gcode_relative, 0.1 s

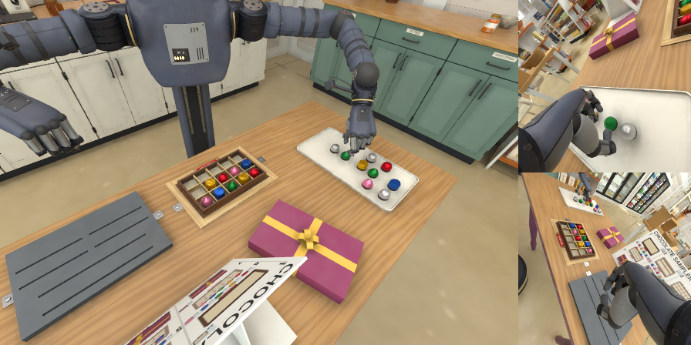R 500 -300 179, 0 0 -100, 50 87 0, 0, tips 17 35 107, 18 58 108, 7 43 74, -10 40 66, -21 39 60. L 511 408 23, 0 0 -100, -92 39 0, 22, tips 17 -21 106, 17 -73 107, 6 -44 75, -10 -40 66, -21 -39 59. Base. Camera 966 -67 515, -64 26 -72, 33 94 4

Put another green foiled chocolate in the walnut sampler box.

T1 G91 G1 X0.0 Y0.0 Z0.0 A0.0 B0.0 C0.0 S1.0
T2 G91 G1 X1.6 Y0.1 Z-6.6 A0.0 B0.0 C0.0 S21.2
T2 M100 (thumb) 0.0 -1.5 0.1
T2 M100 (index) 0.0 2.0 0.0
